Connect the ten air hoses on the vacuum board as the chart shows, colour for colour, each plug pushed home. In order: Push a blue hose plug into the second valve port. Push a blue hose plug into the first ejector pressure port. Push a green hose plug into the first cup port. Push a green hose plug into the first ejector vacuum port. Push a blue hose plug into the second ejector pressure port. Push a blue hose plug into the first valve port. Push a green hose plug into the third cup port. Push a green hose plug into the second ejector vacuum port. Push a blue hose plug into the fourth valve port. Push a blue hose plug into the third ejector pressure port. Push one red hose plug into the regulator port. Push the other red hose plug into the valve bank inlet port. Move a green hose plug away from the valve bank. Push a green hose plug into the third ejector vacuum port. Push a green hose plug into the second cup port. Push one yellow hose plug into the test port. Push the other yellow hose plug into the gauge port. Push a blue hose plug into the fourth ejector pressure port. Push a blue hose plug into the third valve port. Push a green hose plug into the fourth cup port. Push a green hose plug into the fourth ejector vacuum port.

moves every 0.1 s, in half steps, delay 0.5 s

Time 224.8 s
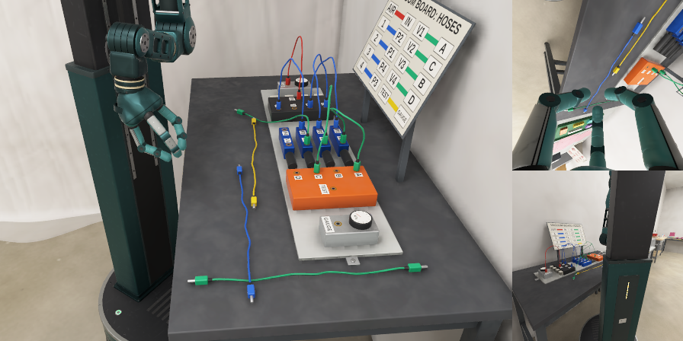C533 R454628463557580482582442499027t500478652i518511652m481511652e447588537

hold
hold
hold
R519492497503502498500 B500500500
R539486499507502496500
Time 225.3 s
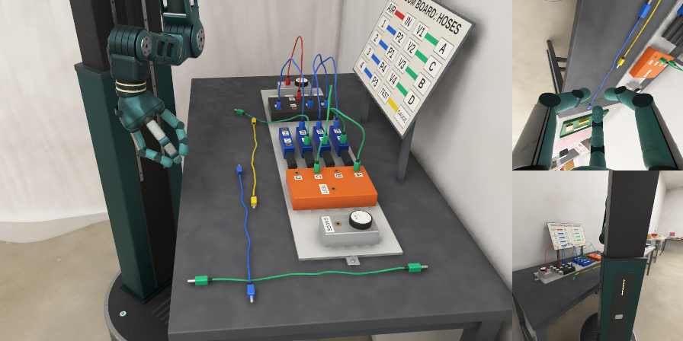C533 R455628459556580479581442495027t500478652i518511652m481511652e453588532

R563502506512504497500
R582524514519506500500
R593546527521510503500
R597560538521512508500
R595566554519514512500
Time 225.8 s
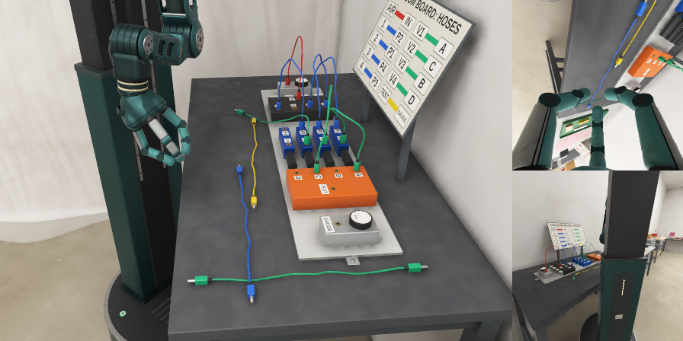C533 R457627459556580480581441493027t500478652i518511652m481511652e453588532

R590566561514518515500
R585560574511520514500
R579554585510522512500
R566544598509524511500
R552534609509526511500
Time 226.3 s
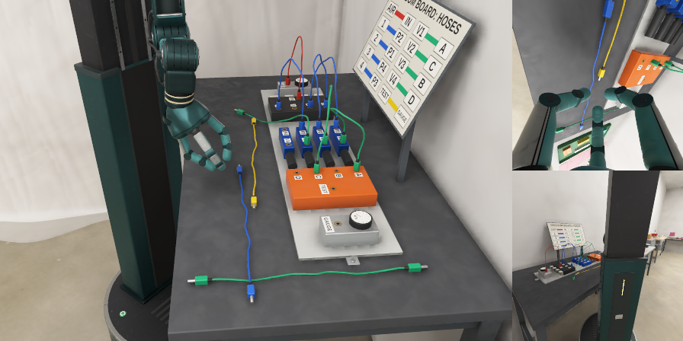C533 R480637466552585490582447477027t500478652i518511652m481511652e446588531

R531522620512524511500
R513512626515522512500
R493500627517518513500
R479492624519514512500
R464486619521510515500
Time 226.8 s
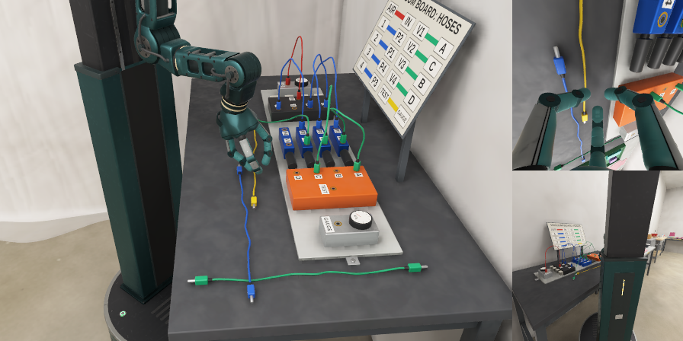C533 R500651488537592488581461456027t500478652i518511652m481511652e438588525

R455484616525508517500
R448482613529506524500
R446484610533506529500
R453488610539508539500
R468494610544512548500
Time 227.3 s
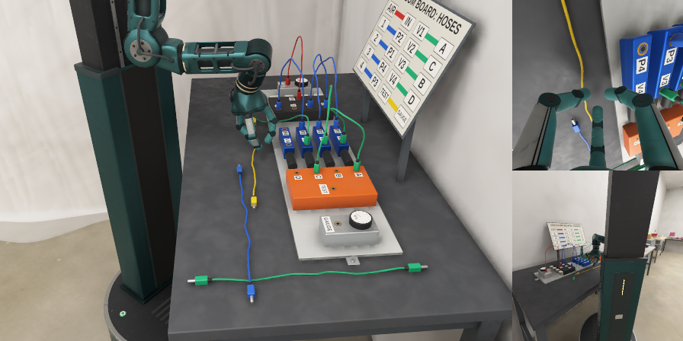C533 R499652521524597494576477439027t500478652i518511652m481511652e433588519

R497496601550520554500
R525498588552526552500
R546500570549528547500
R551504555542526540500
R534512540527520528500
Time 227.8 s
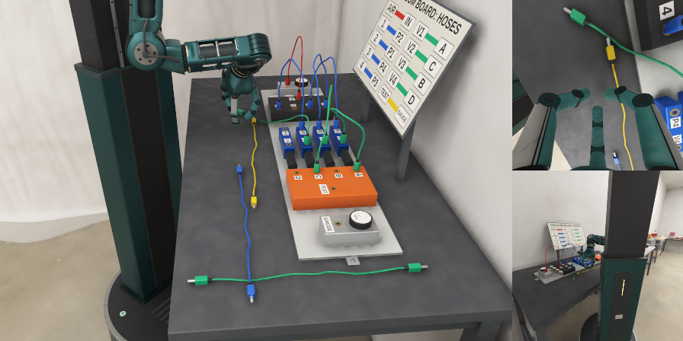C533 R485649551497598519572516433027t500478652i518511652m481511652e434588514

R513516528515512516500
R499514517507506507500
R496510509502502503500
R498506504
hold
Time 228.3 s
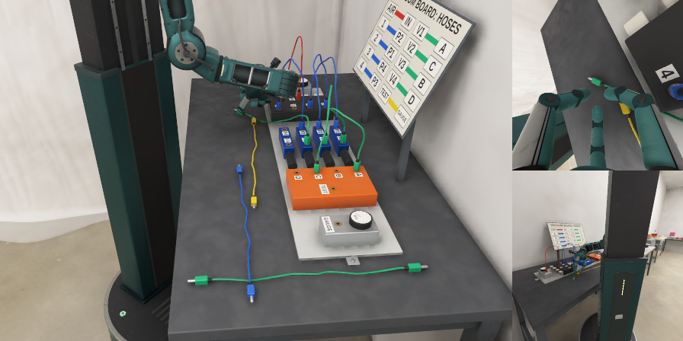C533 R492649572468574559540567438027t500478652i518511652m481511652e456589518

R500502500
hold
hold
hold
R493508507
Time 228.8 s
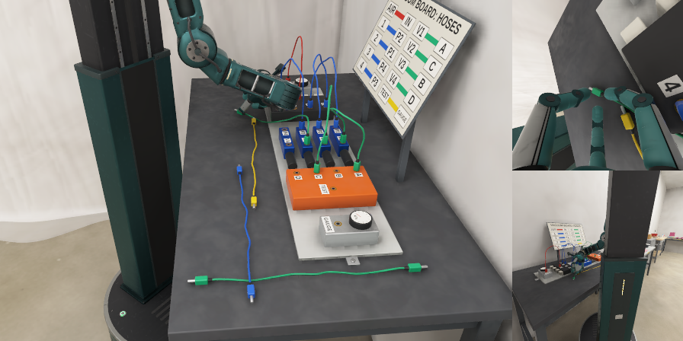C533 R492651576466569563533572439027t500478652i518511652m481511652e463588519

R484516515
R478522521
R478524521
R480520517
R487514513t500502500i498499500m502499500
R493510507t500504500i496498500m504498500
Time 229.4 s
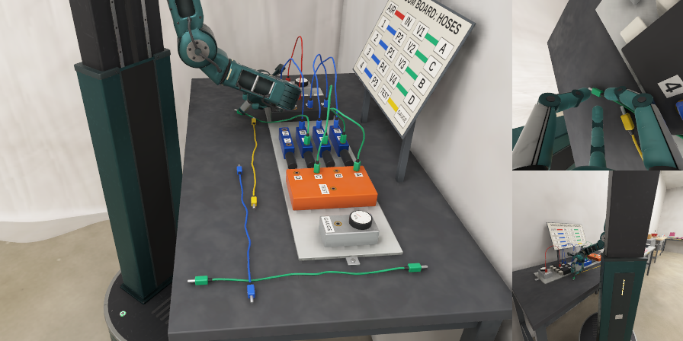C533 R491652576466569563533572439027t500478652i518511652m481511652e463588519

R497508502
R500506500t500504500i496498500m504498500
R500506500t500504500i496498500m504498500
Rt500504500i501500500m499500500
R500506500498500501500t500504500
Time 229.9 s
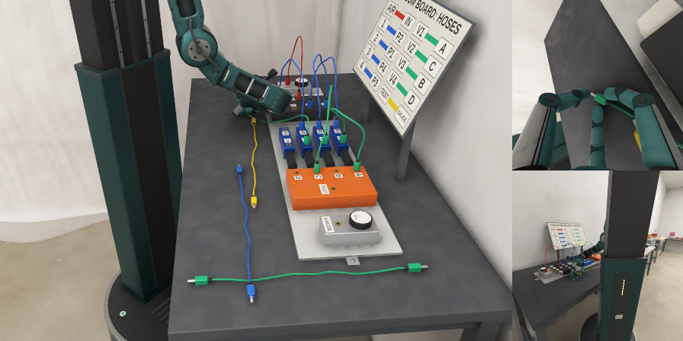C533 R486657581466569563533572439026t500479652i518511652m482511652e462588520

Rt500504500
Rt500502500i501500500m499500500
Rt500506497i491495496m510494496
Rt500516489i477487485m523487485
Rt500526481i466480471m534480471
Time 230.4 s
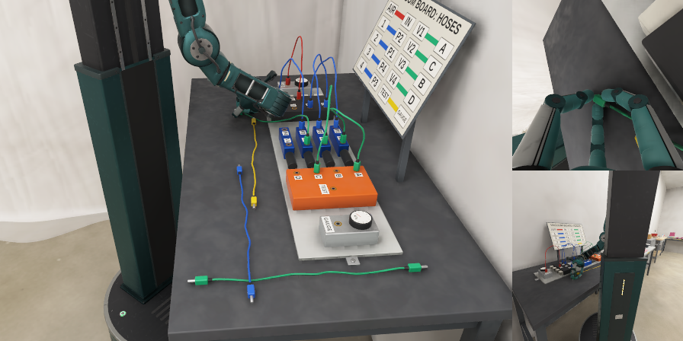C533 R486659581466569564533572439015t500485652i514508652m486508652e464588521

Rt500522483i464479467m536479467
Rt500514491i471484478m529483477
R500502500t500503498i490494494m511494494
R500500500t500497502i501501500m499500500
R500498500t500496502i502501500m499501500
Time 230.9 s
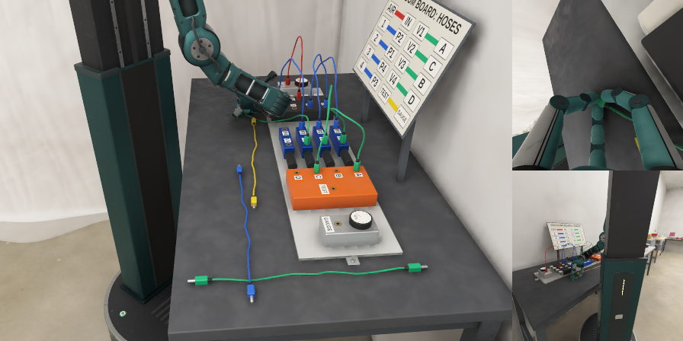C533 R486659581465569563533572439007t500494649i512507651m488507651e464588521

R500496500t500495502i502501500m498501500
R500494500t500495501
R500492500i502501500m498501500
R503484493
R506474487
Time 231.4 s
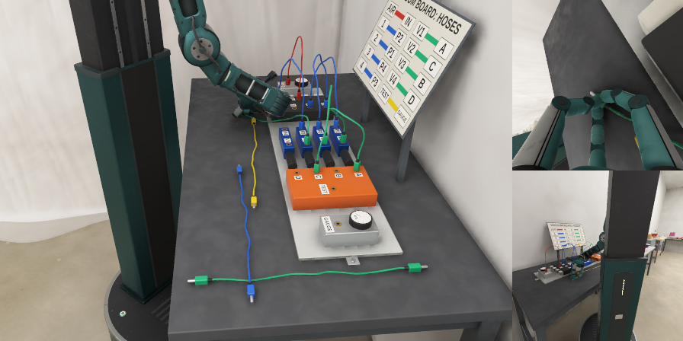C533 R486659581465569563533572439004t500498645i513507651m487507651e464588521

R513472475t500494502
R516472469t500491504i501500501
R515480472t500491504m499501501
R510490482t500493503i501501501
R506496491t500496502
